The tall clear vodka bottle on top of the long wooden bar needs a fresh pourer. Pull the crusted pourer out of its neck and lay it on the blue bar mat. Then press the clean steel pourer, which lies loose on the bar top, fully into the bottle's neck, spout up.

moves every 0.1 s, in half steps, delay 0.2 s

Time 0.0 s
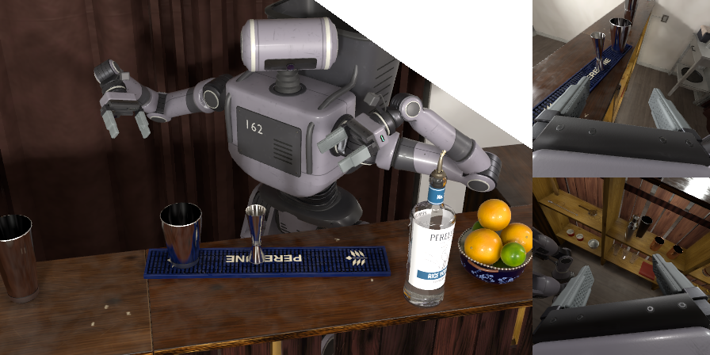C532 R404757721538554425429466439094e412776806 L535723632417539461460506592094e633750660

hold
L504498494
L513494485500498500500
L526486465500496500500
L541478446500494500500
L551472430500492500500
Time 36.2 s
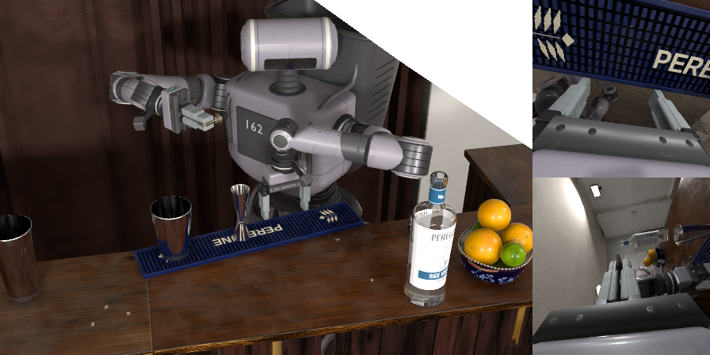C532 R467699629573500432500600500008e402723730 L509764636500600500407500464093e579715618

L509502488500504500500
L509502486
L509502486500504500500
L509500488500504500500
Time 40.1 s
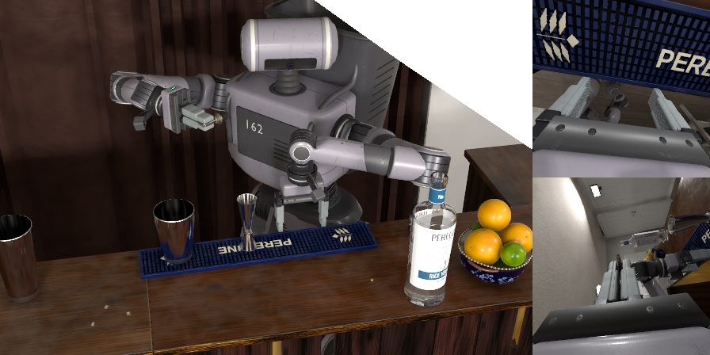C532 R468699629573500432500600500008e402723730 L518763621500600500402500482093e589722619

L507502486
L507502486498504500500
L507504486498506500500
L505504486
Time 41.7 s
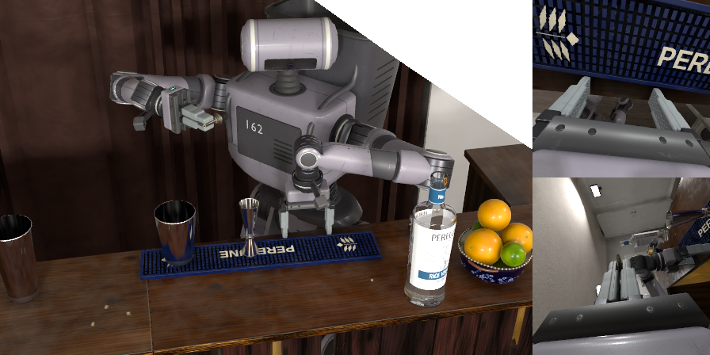C532 R468700629573500432500600500008e402723730 L521763615500600500401500490093e591724619

L502500498
L502500494500496500500
L502500490
L504500490500500500500
L507502488498504500500
L507502486
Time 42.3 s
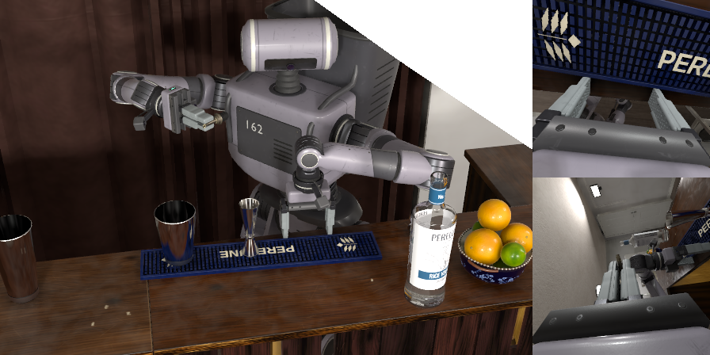C532 R468699629573500432500600500008e402723730 L521763614500600500401500488093e592724619

L507502486500504500500
L507502486500506500500
L507502488
L509502488500504500500
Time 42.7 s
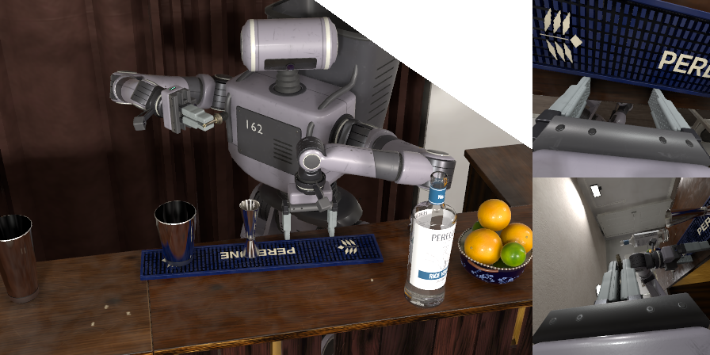C532 R468699629573500432500600500008e402723730 L522763612500600500400500490093e592725619

L507502486500504500500
L507502486500504500500
L507502488500506500500
L507502488
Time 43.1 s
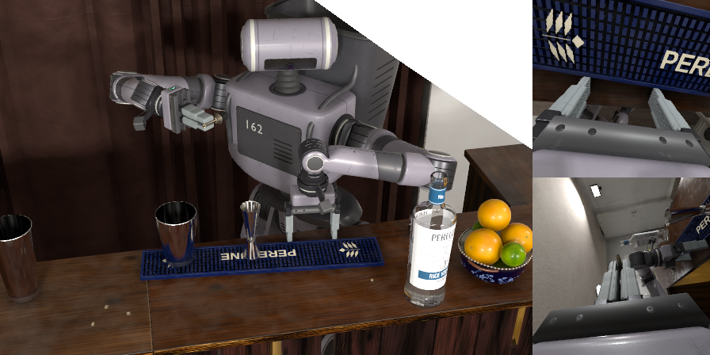C532 R468699629573500432500600500008e402723730 L524763610500600500400500493093e593725620

L507504486500504500500
L507504486500504502500
L507504486500506502500
L507502486
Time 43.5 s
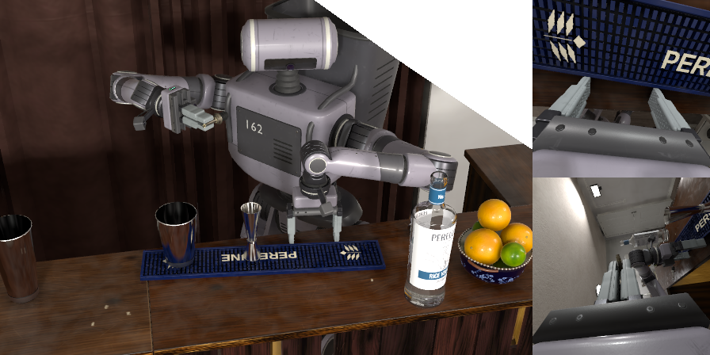C532 R468699629573500432500600500008e402723730 L525763608500600500400500496093e594726620

L505502488498504500500
L505502488498504500500
L504502490500504500500
hold
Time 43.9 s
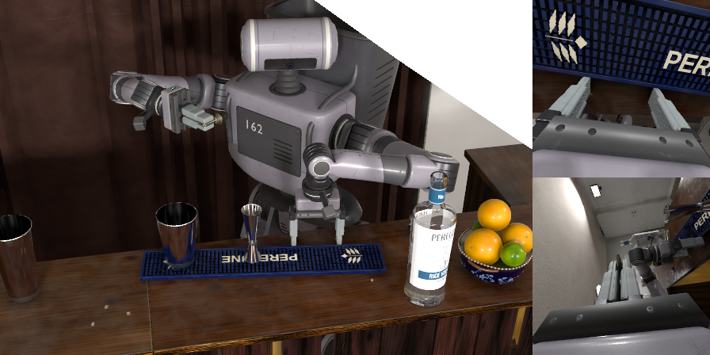C532 R468699629573500432500600500008e402723730 L526763606500600500400500498093e595726620

hold
hold
L500494506
L497484514498504502496
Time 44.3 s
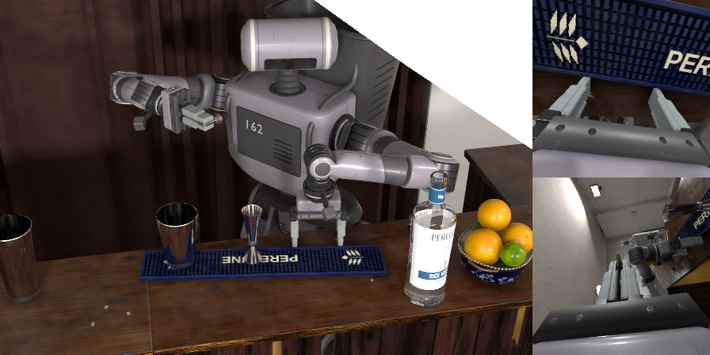C532 R468699629573500432500600500008e402723730 L527763605500600500400500499093e595727620

L493464520492510504500
R502500500 L489446519486518505488
R508504492 L483428515480526509500
R521510483 L479418511475534511490
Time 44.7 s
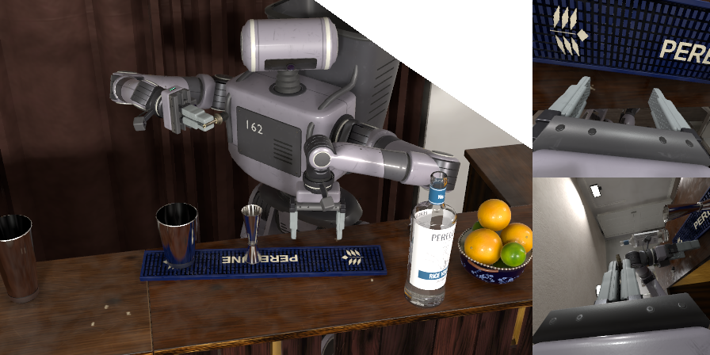C532 R468700628573500432500600500008e402723730 L526758608498600496400499504093e595725620

R540520468 L477412511471538511500e494464510
R554530455 L477410511471538511491e493462512
R567536443 L477410511471538513500e493466512
R573536438 L478410509473536513492
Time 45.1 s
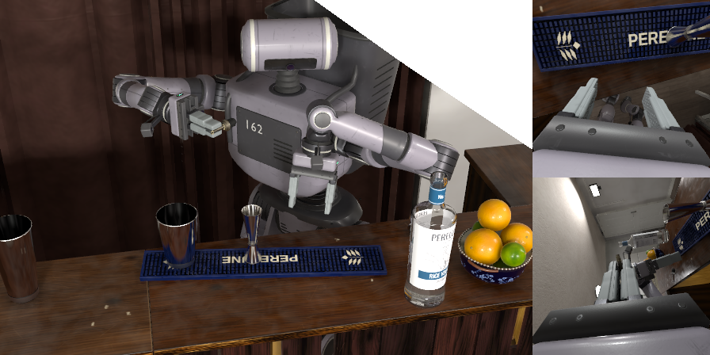C532 R474703624573500432500600500008e404723726 L522740611488597479405495530063e594719622

R577538436 L475410511471536513500
R575538438 L475412511473536511494
R571536441 L479424511476532509500
R563534449 L484438509480524509500
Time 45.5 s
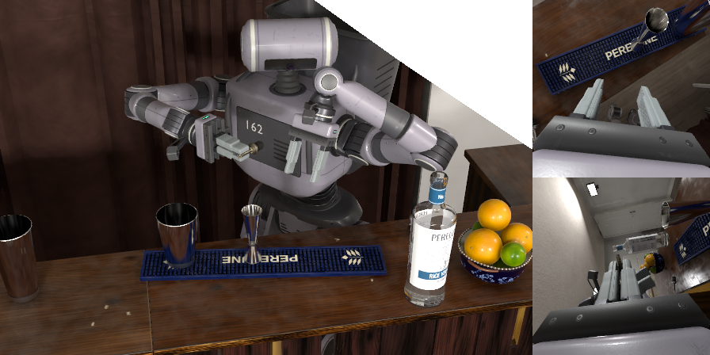C532 R490711611574500432499600500008e415726712 L517720613472589464417496556049e592713624

R544524462 L490456506486516507500
R525514477 L492472504492512504500
R511506489 L494488502
L498496500500502500497
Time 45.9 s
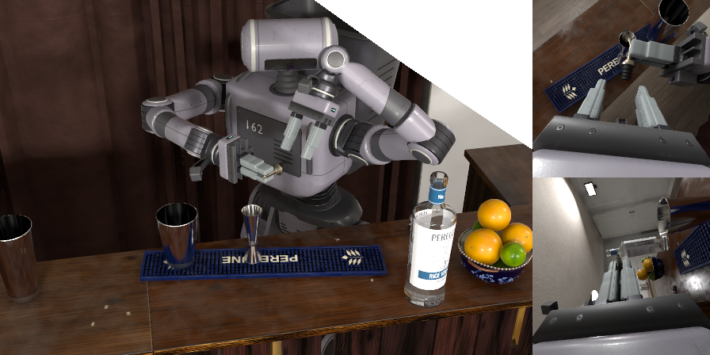C532 R502717601573500432500600500008e427730702 L514708615461582459428500569049e590709625

R500500500 L500500500500500500497
hold
hold
L500500500500500500497
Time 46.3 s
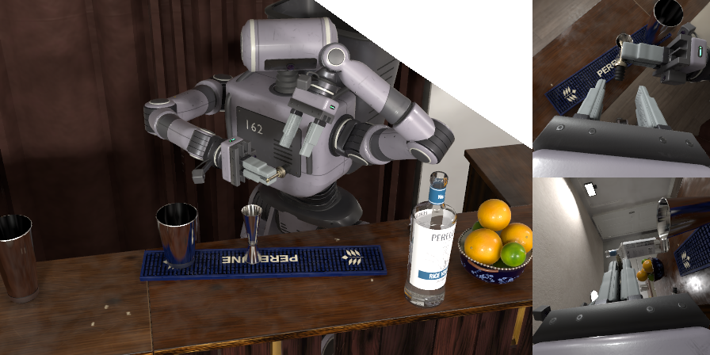C532 R503717600573500432499600500008e429730700 L513707615460582459429501570049e590708625

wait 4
R500500498
hold
hold
hold
